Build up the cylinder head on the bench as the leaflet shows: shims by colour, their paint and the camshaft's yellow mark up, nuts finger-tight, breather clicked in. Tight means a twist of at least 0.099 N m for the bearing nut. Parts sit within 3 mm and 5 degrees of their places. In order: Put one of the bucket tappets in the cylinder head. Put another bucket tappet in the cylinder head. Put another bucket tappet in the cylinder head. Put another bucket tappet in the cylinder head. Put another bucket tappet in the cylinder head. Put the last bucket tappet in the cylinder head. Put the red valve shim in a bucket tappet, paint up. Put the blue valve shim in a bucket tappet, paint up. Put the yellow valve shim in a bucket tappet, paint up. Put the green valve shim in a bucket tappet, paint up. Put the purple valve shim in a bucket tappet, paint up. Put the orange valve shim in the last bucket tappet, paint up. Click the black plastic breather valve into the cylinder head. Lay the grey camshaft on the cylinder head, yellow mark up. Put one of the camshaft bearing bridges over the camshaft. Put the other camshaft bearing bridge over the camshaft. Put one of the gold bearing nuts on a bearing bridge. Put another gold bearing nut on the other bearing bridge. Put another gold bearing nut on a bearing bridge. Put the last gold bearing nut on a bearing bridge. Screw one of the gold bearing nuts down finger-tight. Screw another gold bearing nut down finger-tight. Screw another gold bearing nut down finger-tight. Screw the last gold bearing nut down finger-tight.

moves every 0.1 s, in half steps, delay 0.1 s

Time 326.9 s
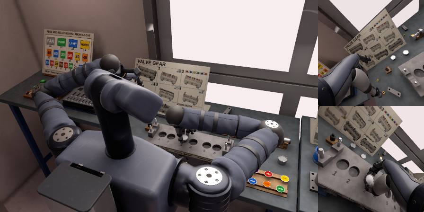C535 R512688461500600500542500591028t515526624i524568625m506569625r490542556l478542551e578647413 L462651495500600500457500410096t515511623i523394624m506395625r490460566l479461560e376631474

R500500500t501511497i499496499m500495498r500501500 L516510502t500488501i500511501m500508500
R500502500t500501500i500499500m500499500r500501500 L533524503t500483501i500515501m500512500
Rt500499500i500501500m500501500r500499500 L550536504t500485501i501513500m500512500
R502496501r500499500 L562544505500498500500t500487500i501511500m500512500
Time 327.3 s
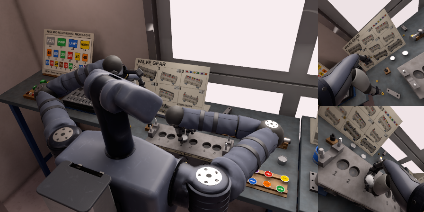C535 R512688461500600500542500591029t515525624i524568625m506569625r490543556l478542551e578647413 L466653496500600500457500410082t515501624i523405626m506402625r490460566l479461560e378631476

R506474499t500499500i500502500m500502500 L566548506t500486500i500512500m500512500
R516452499t500497500i500503500m500503500e513452493 L568548507t500493500i500512500m500512500
R545442497501498498500t500495500i500505500m500505500r500500503l500498503e536434467 L568548504t500496500i500505500m500511500
R575444497500494500500r500499503 L566550503t500497500i500505500m500505500
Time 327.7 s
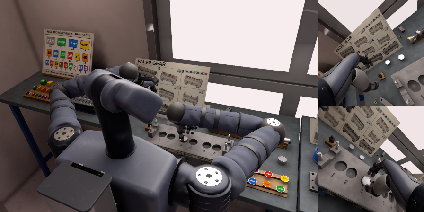C535 R514683461500600500542500591033t515523624i524571625m506572625r490542556l478542551e579642412 L480663497500600500458500409052t515485624i524420625m506417625r490460566l479461560e391635482

R595454498499490502500m500502500r500499507l501498506 L568550504i500503500m500504500
R604466497500490500500i499501500l500500504 L569550505t500501500i500501500m500501500
R605476498500490500500l500500502 L566552506t500493499i500504499m500505499r500500499l500500499
R604484497500490500500r500500502l500500502 L562552505t500499500i500501500m501501500r500499500l501500500
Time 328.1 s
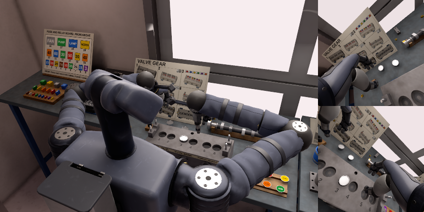C535 R533673461500600500536500593041t514519624i524574625m507575625r490540563l478540556e592636395 L494674498499600500458499409044t515483624i524424625m506424625r490460566l479461560e404640485

R606494496500490500500r500500502 L561554506t500494499i500503499m500503499r500500499l500500499e556520503
R608502498500490500500 L561556506t500502500i500498500m500498500r500500501l500500501
R608512498502492501500l500500501 L558558504
R604526497502492501500r500500501 L550558504i500498501
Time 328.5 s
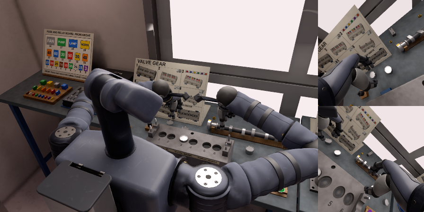C535 R556671460500600499529500596041t515519624i523575625m507575625r490540565l478540558e600637376 L508686500499600500458500409038t515479624i524427625m506426625r490460566l479461559e417645486

R595540498500490500500 L536548503
R585556498500490500500l501499501 L522538502
R570574498501490498500 L509522502
R551586499501492498500
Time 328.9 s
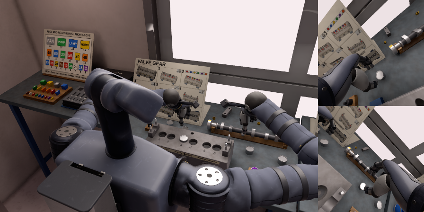C535 R577680460499600500522501598041t515519624i523575625m507575625r490540566l478539559e602641362 L516697500499600500458500409042t515482624i524425626m506424625r490460567l479461560e425651485

R528580499500494500500
R514564498 L498500499
R503536500
R500512500
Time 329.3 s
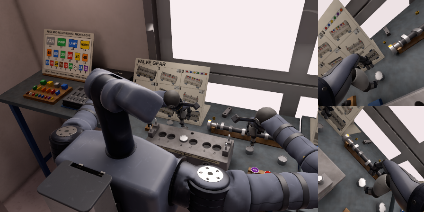C535 R584696460499600499518501598041t515519624i523575625m507575625r490540566l479539560e602646358 L517698500500600500458500409042t515482624i524425626m506424625r490460567l479461560e425652485

hold
hold
R498514499 L499514502
R498530499501498498500 L500532503498498499500
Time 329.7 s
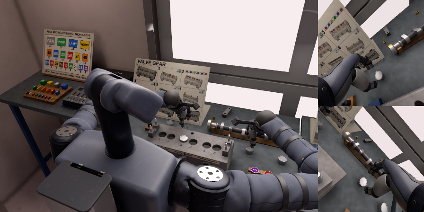C535 R584698460500600500518500598041t515519624i523575625m507575625r490540566l479539560e602647358 L516698500500600500458500409042t515482624i524425626m506424625r490460567l479461560e425652485

R500542500 L500544503e500516497
R500546500 L502546501
R500538500502500501500e499506502 L500538500
R500528500t500504500i500497500m500496500 L498528499t500496501i500505500m500503501
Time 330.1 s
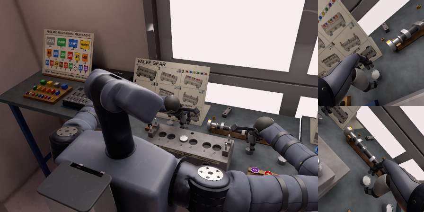C535 R584706460500600500517500599041t515519624i523575625m507575625r490540566l479539560e601650358 L517706501500600499459500409042t515482624i524425626m506424625r490460567l479461560e425655484

R500514500t500512500i500489500m500488500 L500514500t500488501i500513500m500511501
Rm500488500 L500506500t500488500i500512500m500512500
R500500500t501501500i500499500m500500499 L500502500t500498499i500501499m500501499r500500499
Rt501507498i500501499m500499498r500500499l500500499 Lt501491497i499503498m500500498r500500498l500500498
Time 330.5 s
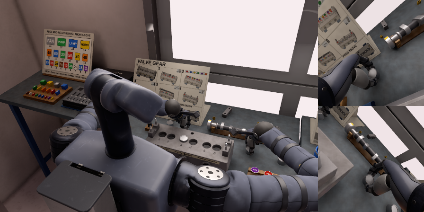C535 R584710460500600501517499599029t514524625i524568626m507568626r490540566l479539560e601650358 L517710501500600500459500409029t515476625i524432626m506432626r490460567l479461560e425657484

Rt502515496i499497499m499496497r500500497l500500497 Lt502484495i498507497m500503497r500500497l501500497
Rt502518495i499493498m499492497l501500497 Lt502484496m500506498r500500497
Ri499492498r500500497 L500494500t502488497i499509498r500500497l501499497
Rt501518495i499489497m500489497r500500497l501501497 L498470499r500500497
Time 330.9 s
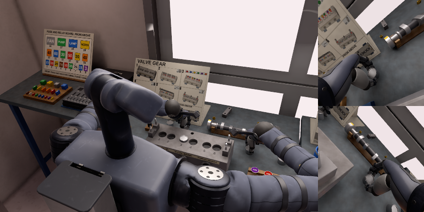C535 R584710460500600501517499599028t515526624i524570625m506569625r490540564l479539557e601650358 L517710501500600499459500409028t515474624i524431625m506431625r490460564l479461557e425657484

L498442496m500505499r500500497l500500498
Rr500500497l500500498 L493416487t501487497r500500497l500500498
Ri499490498r499500497l500500498 L486402476t502485497i498509498l500500498e493452509
L478404460t502483496i498510498m500506498r500499497l500499498e488450509
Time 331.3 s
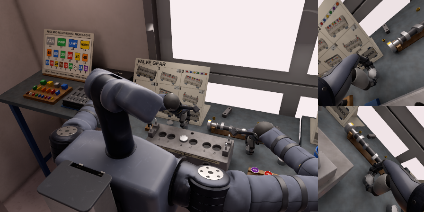C535 R584710460500600501517499599028t515526624i524569625m506568625r491540561l479540554e601650358 L516699500500600499459500409028t515475624i524431625m506432625r490460560l479460555e424653485

Rr500501497l500501498 L471414442t502481495i498512497m500507497l500499498e487454507
L461432427m500508497l500499498
L455450415r499499499
Rr499501499l500501499 L452474408m500507498l500499499
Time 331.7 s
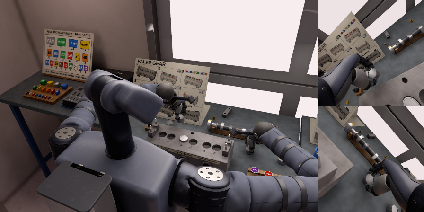C535 R584710460500600501517499599028t515526624i524569625m506568625r490541557l479540552e601651358 L510681488501600500459500409028t515474624i524431625m506432625r491459557l478459552e421643486

L453498411
L463522431r500499499
Rt501518495m500491497r500502499l500501500 L475534453e497500500
L488526476
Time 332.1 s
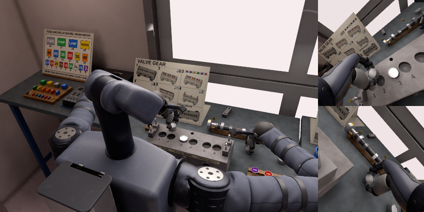C535 R584710460500600501517499599028t515526624i524569625m506568625r490542556l478541551e601651358 L500680470501600500459500409028t515474624i524431625m506432625r490458557l478458551e420644486

hold
hold
hold
L499506502
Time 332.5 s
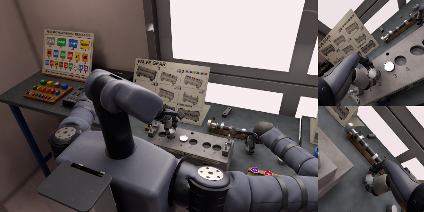C535 R584710460500600501517499599028t515526624i524569625m506569625r490543556l478542551e601650358 L499683467500600500459500409028t515474624i524431625m506432625r490458556l478458551e420643486

L499512502
L500516500
L500516500
L498514499
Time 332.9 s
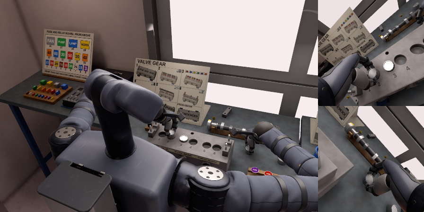C535 R584710460500600501517499599028t515526624i524569625m506569625r490543556l478542551e601650358 L499686467500600499459500409028t515474624i524431625m506432625r490458556l478458551e419645486

L498512499
hold
hold
hold
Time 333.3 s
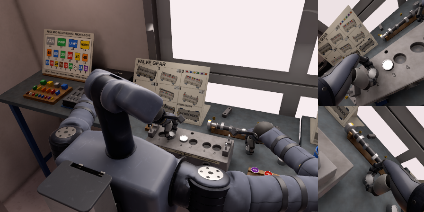C535 R584710460500600501517499599028t515526624i524569625m506569625r490543556l478542551e601650358 L499688467500600499459500409028t514474624i524431625m506431625r490458556l478458551e419646486

hold
R498474499 L500502500t503486497i499509498m500506499r500499500
R498444499 Lt501495499i500503499m500502499
R491418498 Lt500501500i500499500m500499500r500501500
R483404499 L498496499t500502500i500498500m500498500r500501500
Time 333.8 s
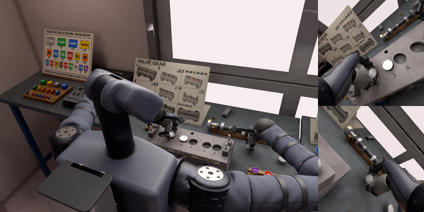C535 R584704460500600501517499599028t515526624i524569625m506569625r490543556l478542551e602649358 L499688467500600500459500409029t515475624i524431625m506431625r490457556l478458551e419646486

R468400498 L497476508t500503500i500497500m500497500
R456406499e502468517 L491454521t500504500i500496500m500496500
R438418498 L481444551t500504500m500496500r500500503l501502502
R426430498 L471444576i499498500r500501504l500501503
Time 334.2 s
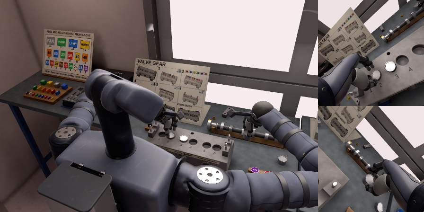C535 R578684459500600501517499599028t515526624i524569625m506569625r490543556l478542551e602643359 L498683469500600499459500409036t514478624i524427625m506428625r490458556l478458551e417644486

R411446497 L465448592500502500500r500501507l500502506
R404462497 L464454599t501501500l500501503e433472491
R400478496 L464458599r500501504
R398492495e486486567 L465462594r500500502l500500502
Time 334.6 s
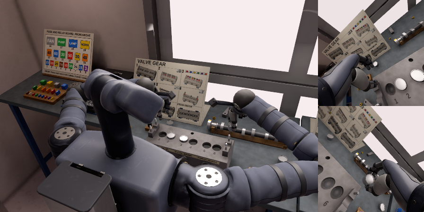C535 R560672459500600501517499599028t515526624i524569625m506569625r490543556l478542551e601639368 L491672488500600499458499409040t515481624i523425625m506425625r490459563l478460556e403638485

R397506496 L469474582r500500502
R398518497 L475488564
R402530495 L487496536l501500502
R411538494 L497500510503500500500
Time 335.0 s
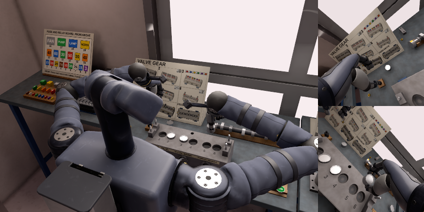C535 R538673457500600501517499599028t515526624i524569625m506569625r490543556l478542551e597638384 L485666506500600499458499409041t515481624i523425625m506425625r490460566l478460558e395636483

R431542495
R455540496
R478526498
hold
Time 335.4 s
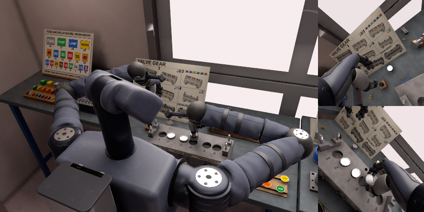C535 R522681456500600501517499599028t515526624i524569625m506569625r490543556l478542551e591642396 L484666507500600500458500409041t515481624i523425625m506425625r490460566l479460559e394636483

hold
L500498500
hold
Rt501518495i498489497
R501504498
